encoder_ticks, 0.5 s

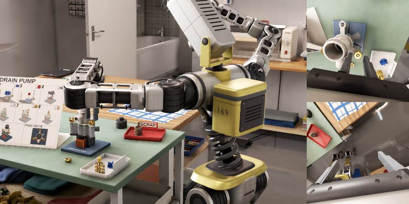R joints 144 62 -112 95 -63 115 -146, 370 -350 360, 0 0 -100, 0 -100 0, 110. L joints 91 51 -83 99 -90 96 -29, 465 244 155, 4 0 -100, -97 -22 -4, 31. Torso joints 444. Base. Camera -962 1222 704, 71 -65 -27, -68 -74 0
3691,2759,776,3127,1332,3355,383,110,3083,2632,1107,3179,1024,3143,1714,31,444,0,0,2048

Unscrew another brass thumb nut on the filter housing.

3693,2756,777,3122,1334,3358,383,110,3095,2631,1094,3171,1033,3138,955,31,442,0,0,2048
